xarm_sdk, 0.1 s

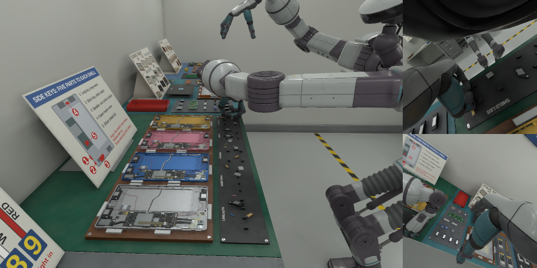R 649 -418 360, 0 0 -100, 100 0 0, 119, tips 21 -14 152, 30 130 154, 6 130 155. L 666 -226 -3, -4 -1 -100, 100 0 -4, 0, tips 24 -44 133, 27 -72 135, 8 -54 93. Base. Camera 693 969 444, 9 -91 -41, -100 -10 -1
right.set_servo_cartesian([648.7, -418.1, 359.6, -179.9, 0.0, 90.0])
right.set_gripper_position(850)
right.move_thumb(21.3, -13.6, 151.9)
right.move_index(29.9, 129.6, 153.6)
right.move_middle(5.7, 130.3, 154.5)
left.set_servo_cartesian([665.6, -226.2, -2.6, -177.9, 0.4, 90.2])
left.set_gripper_position(0)
left.move_thumb(24.3, -43.9, 132.9)
left.move_index(27.2, -72.1, 135.4)
left.move_middle(8.4, -54.2, 92.9)
base.move(0.0, 0.0, 0.0)

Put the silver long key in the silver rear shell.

right.set_servo_cartesian([648.5, -418.4, 359.8, -179.9, 0.0, 90.0])
left.set_servo_cartesian([665.4, -226.1, -7.4, -177.8, 0.3, 90.2])
left.move_thumb(24.3, -43.7, 132.7)
left.move_index(27.2, -71.9, 135.4)
left.move_middle(8.4, -54.2, 93.3)
base.move(0.0, -0.1, 0.0)
